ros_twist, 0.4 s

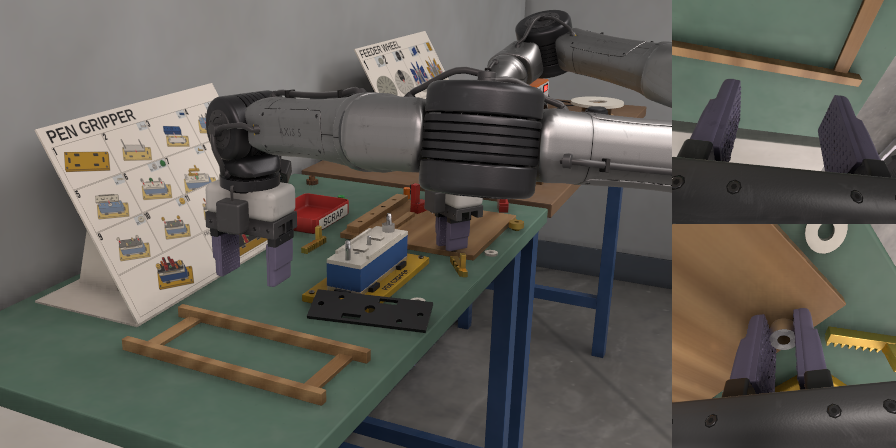R 424 -262 25, 0 0 -100, -60 80 0, 18. L 644 188 138, 0 0 -100, -95 31 0, 62. Base. Camera 379 1118 518, 16 -93 -32, -99 -17 0

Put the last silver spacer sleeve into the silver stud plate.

right_twist: {linear: {x: 0.010, y: 0.012, z: 0.093}, angular: {x: 0.00, y: 0.00, z: 0.00}}
right_gripper: {position: 0.013}
left_twist: {linear: {x: 0.000, y: 0.000, z: 0.000}, angular: {x: 0.00, y: 0.00, z: 0.00}}
left_gripper: {position: 0.062}
cmd_vel: {linear: {x: 0.000, y: 0.000}, angular: {z: 0.000}}
